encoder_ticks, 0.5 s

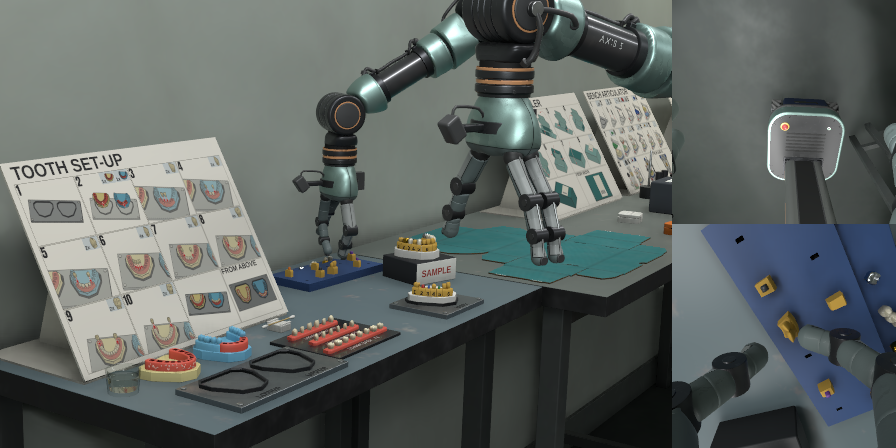R joints -20 50 73 56 -60 84, 279 -574 880, 0 0 -100, -16 -99 0, 62, tips 0 -19 145, 12 17 146, -12 102 129. L joints 31 -12 73 -11 -105 94, 573 144 1061, 0 0 -100, 0 -100 0, 126, tips 0 75 145, 12 -74 147, -12 -74 147. Torso joints 945. Base. Camera 1363 995 1293, -56 -81 -19, -83 56 2
1822,2611,2881,2683,1366,3009,62,0,-19,145,12,17,146,-12,102,129,2406,1911,2882,1927,853,3113,126,0,75,145,12,-74,147,-12,-74,147,945,0,0,2048

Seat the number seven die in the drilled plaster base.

1842,2595,2849,2673,1372,3012,62,0,-19,145,12,17,146,-12,102,129,2406,1911,2881,1927,853,3113,126,0,75,145,12,-74,147,-12,-74,147,945,0,0,2048
